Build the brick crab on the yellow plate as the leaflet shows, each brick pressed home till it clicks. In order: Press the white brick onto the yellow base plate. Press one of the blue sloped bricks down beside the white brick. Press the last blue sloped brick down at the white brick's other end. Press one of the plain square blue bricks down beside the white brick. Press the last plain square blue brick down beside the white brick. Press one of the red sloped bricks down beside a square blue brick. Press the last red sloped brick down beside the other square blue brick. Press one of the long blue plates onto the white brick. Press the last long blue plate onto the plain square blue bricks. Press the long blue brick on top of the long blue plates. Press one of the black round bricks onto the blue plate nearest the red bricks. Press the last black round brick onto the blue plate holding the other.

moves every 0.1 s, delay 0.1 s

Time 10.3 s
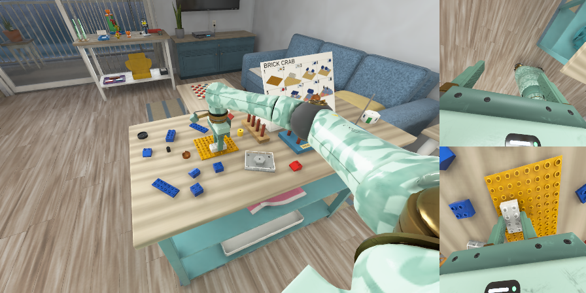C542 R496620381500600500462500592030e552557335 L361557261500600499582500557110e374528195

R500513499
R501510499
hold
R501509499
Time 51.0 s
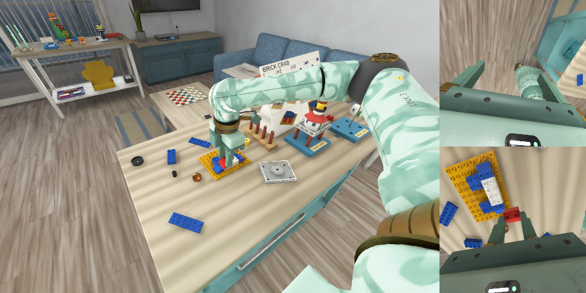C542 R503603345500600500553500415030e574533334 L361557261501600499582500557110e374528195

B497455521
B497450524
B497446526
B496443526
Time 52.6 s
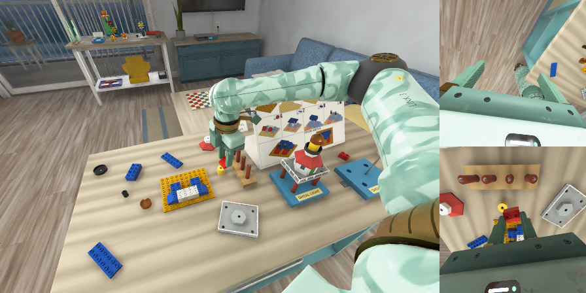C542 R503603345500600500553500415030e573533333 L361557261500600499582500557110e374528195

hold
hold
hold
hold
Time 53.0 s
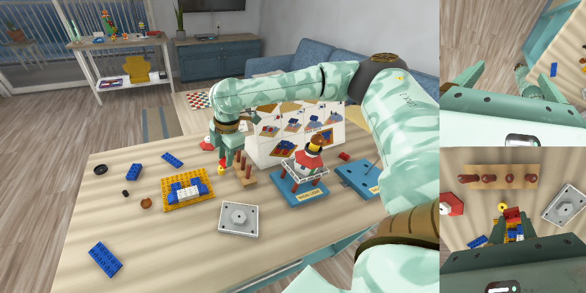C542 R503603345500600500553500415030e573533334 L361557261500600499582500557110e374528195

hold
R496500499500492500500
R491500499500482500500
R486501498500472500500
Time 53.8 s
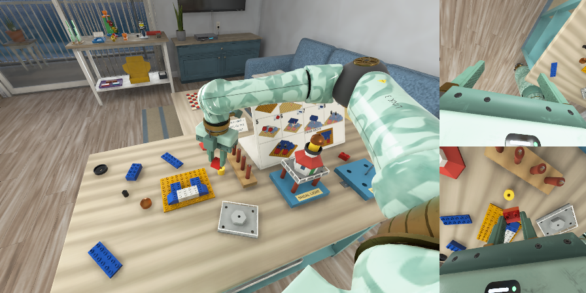C542 R495604344500600500591500458030e567535336 L361557261500600499582500557110e374528195

R486501498500459500500
R487501498501458500500
R488500498501458500500
R488501498500458500500
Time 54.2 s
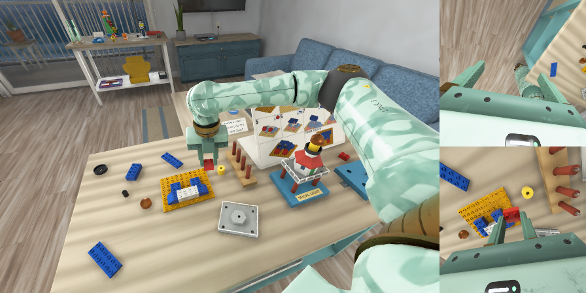C542 R489604343500600500598500522030e561539337 L361557261500600499582500557110e374528195

R488501499500458500500
R488501498501458500500
R489500498501458500500
R489500498500458500500
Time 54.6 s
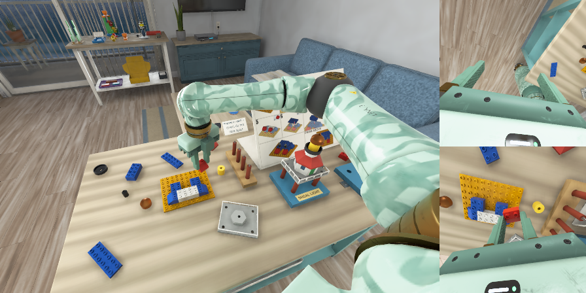C542 R484605342500600500565500576030e556543337 L361557261500600499582500557110e374528195

R489501498500458499500
R488501499501458500500
R489501498501458500500
R489501498501458500500
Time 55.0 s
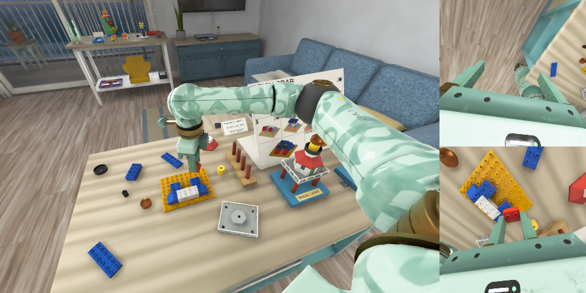C542 R478605342500600500506500600030e551547337 L361557261500600499582500557110e374528195

R488502498500458500500
R488501498500458500500
R488501499501458500500
R488502499501458500500
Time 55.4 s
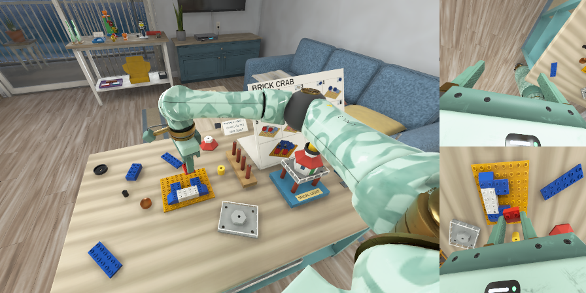C542 R473606341500600499444500583030e546551336 L361557261500600499582500557110e374528195

R487502498500457500500
R486502498500458500500
R485503498501458500500
R484504497501458500500
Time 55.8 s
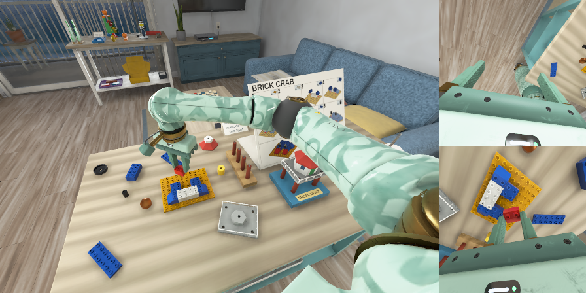C542 R467607340500600499405500532030e539555335 L361557261500600499582500557110e374528195

R485505497501460500500
R490508498500470500500
R495510500500481500500
R499507499500490500500
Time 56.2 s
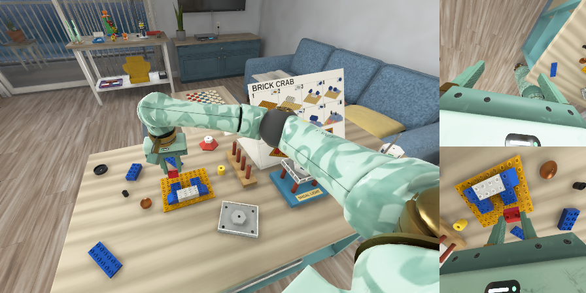C542 R461610340500600500403500476030e533560332 L361557261500600499582500557110e374528195

hold
hold
hold
R500499500
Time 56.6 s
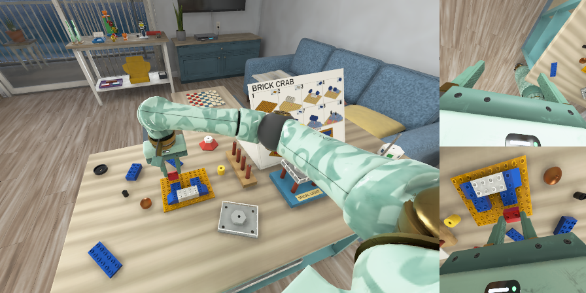C542 R460612339500600500406500467030e532562332 L361557261500600499582500557110e374528195

R500500500
R500507500
R500514500500499500500
R501513499
R501509497
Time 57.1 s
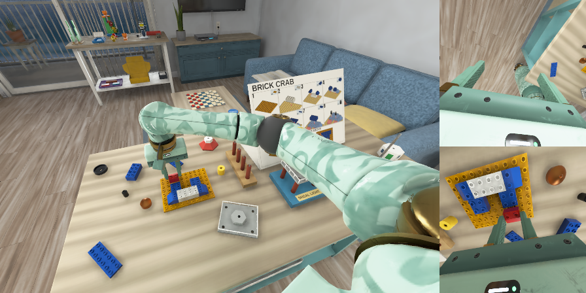C542 R460616340500600500406500466030e532564331 L361557261500600499582500557110e374528195

R501506498
R501504499
R500502499
R500502500
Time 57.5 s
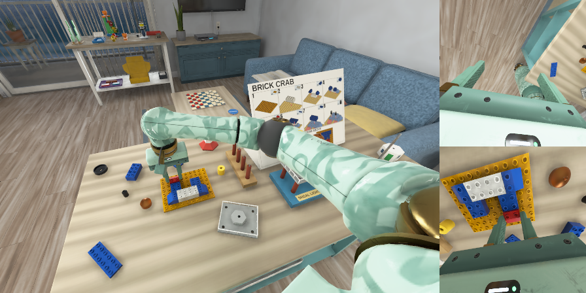C542 R461618339500600500406500466030e532566330 L361557261500600499582500557110e374528195

R500506500
R501510500
R501510499
hold
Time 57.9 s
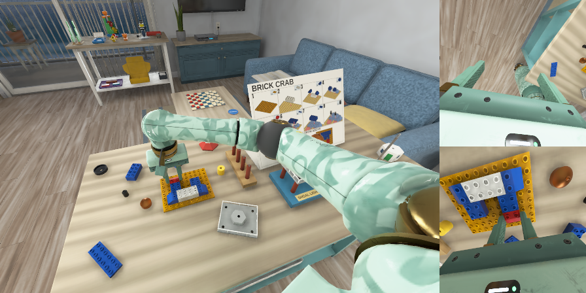C542 R460620339500600500406500466030e532567330 L361557261500600499582500557110e374528196

hold
R501504499
R501500499499500500514
R501498499
R500497500
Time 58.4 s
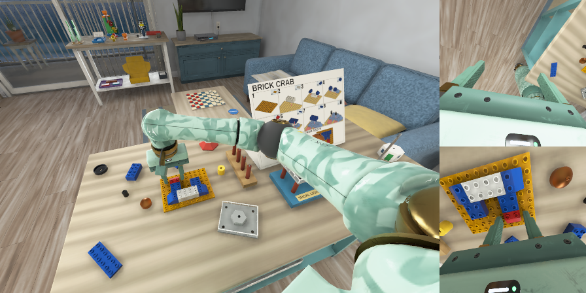C542 R461620339500600499406500466044e532566330 L361557261500600499582500557110e374528195

R500496500
R500495500
R501489500
R501480499
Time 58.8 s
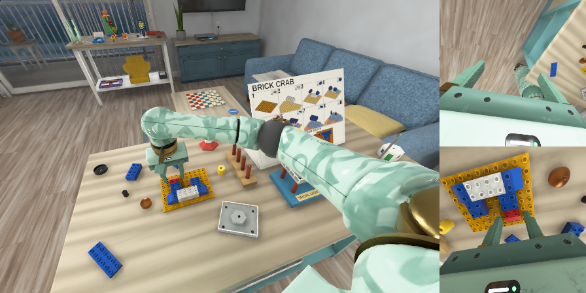C542 R460618339500600499406500466044e532566330 L361557261500600499582500557110e374528195

R503467499
R507457501
R517455503
R527461504500500500500
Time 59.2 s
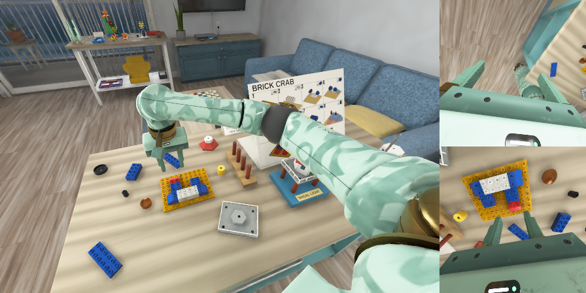C542 R463602339500600499406500466044e534557333 L361557261500600499582500557110e374528195

R536470505
R543478506
R547486508
R549493508
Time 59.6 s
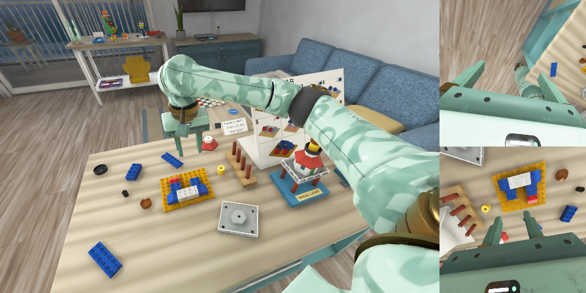C542 R479590342499600500406499466044e548549337 L361557261500600499582500557110e374528195

R550498508500500500500
R548501507
R538502506500500499500
R525502504
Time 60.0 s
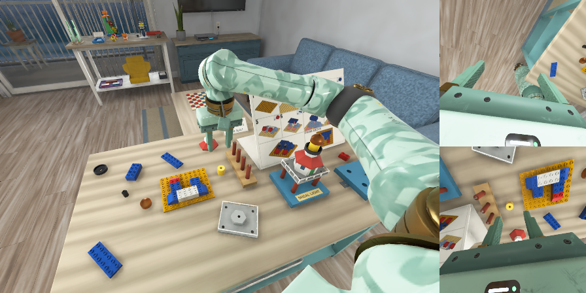C542 R500589346499600500406499466044e569548335 L361557261500600499582500557110e374528195

R512502502
R504501500
hold
hold
hold
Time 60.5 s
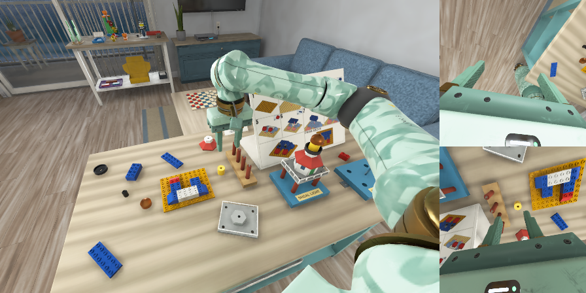C542 R505590347500600500406500466044e575548333 L361557261500600499582500557110e374528195

hold
hold
R501500500
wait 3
B499497500
B496488500
B493476500
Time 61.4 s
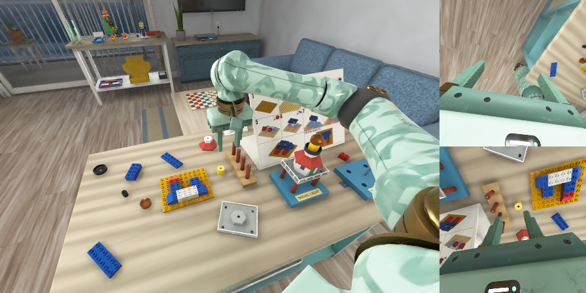C542 R505590347500600500406500466044e575548333 L361557261501600499582500557110e374528195

B490466500
R503500500 B488460499
B488460499
B489466500
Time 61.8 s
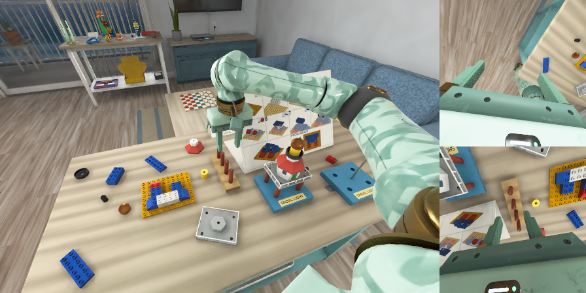C542 R505590347500600500406500466044e572548332 L361557261500600499582500557110e371528194

B492476500
B496488500
hold
hold
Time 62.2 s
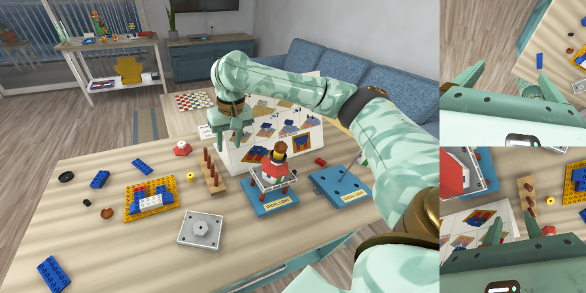C542 R505590347500600500406500466044e574548333 L361557261500600499582500557110e373528195

hold
hold
hold
hold
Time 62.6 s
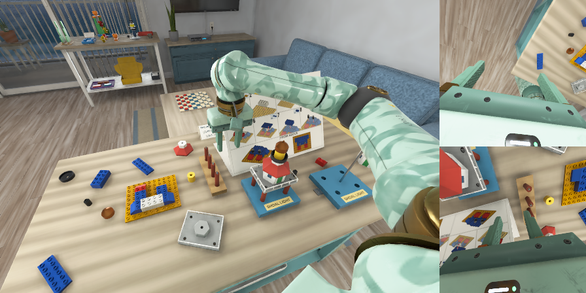C542 R505590347500600500406500466044e575548333 L361557261500600499582500557110e374528195

R513501502500503500500
R528504504500507500500
R542506506500511500500
R549506508500515500500
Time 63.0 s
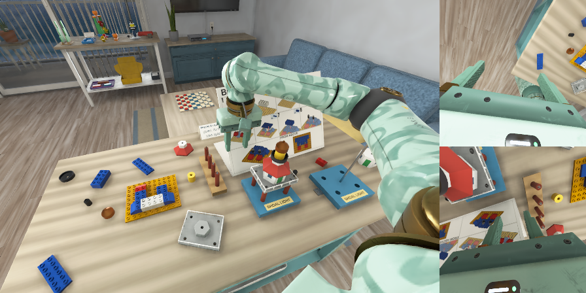C542 R513591348500600500404500473044e580548331 L361557261500600499582500557110e374528195

R553507509500518500500
R553508508500520500500
R553507508500521500500
R553507508500522500500
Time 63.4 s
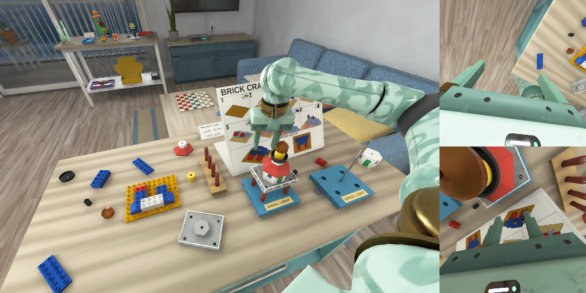C542 R536595352500600500400500502044e599545321 L361557261500600499582500557110e374528195

R552507508500522500500
R552507509500523500500
R552508508500523499500
R552509508500522499500
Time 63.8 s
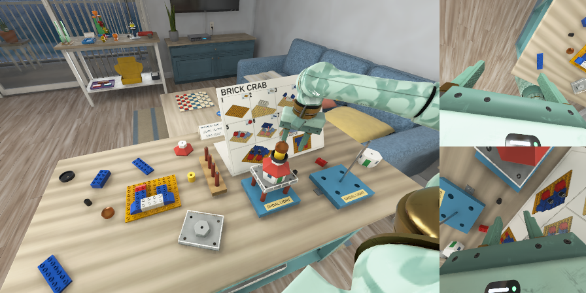C542 R559598357499600500407499536044e612540308 L361557261500600499582500557110e374528195

R551510508500521500500
R551512508500520500500
R550516508500518500500
R546521508500516500500
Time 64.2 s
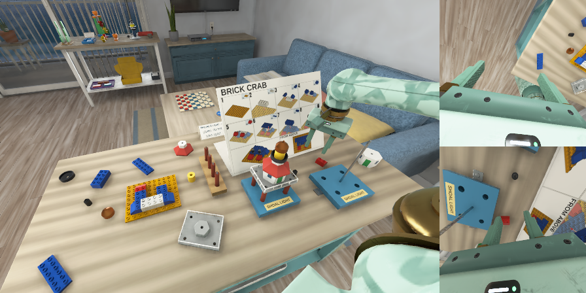C542 R582604361500600500423500564044e618535300 L361557261500600499582500557110e374528195

R531524505501511500500
R515525502501507499500
R505515501
hold
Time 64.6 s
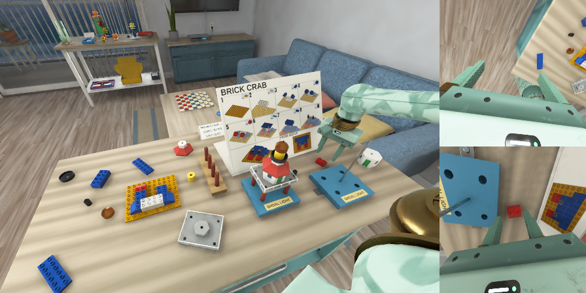C542 R594614362500600500434500575044e618535298 L361557261500600499582500557110e374528195

R500500500500500500500
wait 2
R500506503500503500500
R501513507500505500500
R502517505500504500500
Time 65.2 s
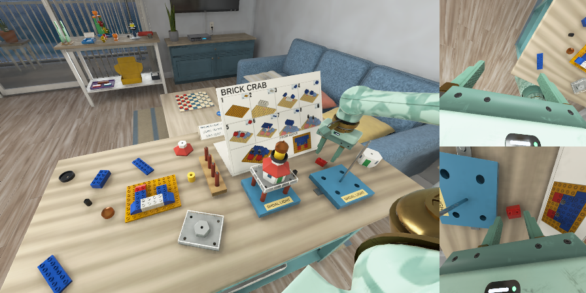C542 R594616363500600500435500576044e618535300 L361557261500600499582500557110e374528195

R501517502500501500460
R500510500500500500460
R500505499500500500469
hold
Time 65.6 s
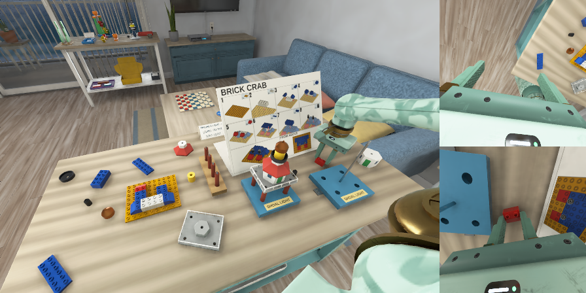C542 R595621365500600500438500578030e616538302 L361557261500600499582500557110e374528196

hold
R500495499
R499483499
R498465500e506496490
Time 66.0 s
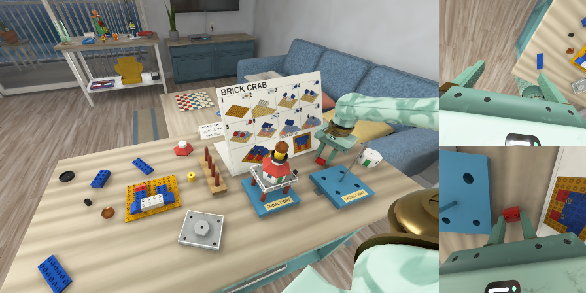C542 R595620365500600500438500578030e616537302 L361557261500600499582500557110e374528195

R497453501
R493450503
R488451505
R478458510
